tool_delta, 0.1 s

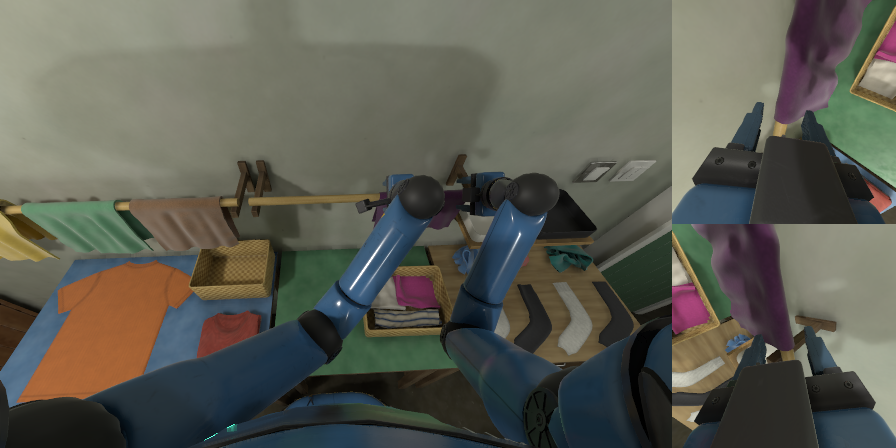R 333 479 480, -4 70 71, -3 -71 70, 56. L 137 476 467, -4 71 70, 3 70 -71, 56. Base. Head -3 52. Camera 1759, 0 78 62, 100 0 0

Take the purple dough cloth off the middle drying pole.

R499497511500500500500 L501500506 B500500500
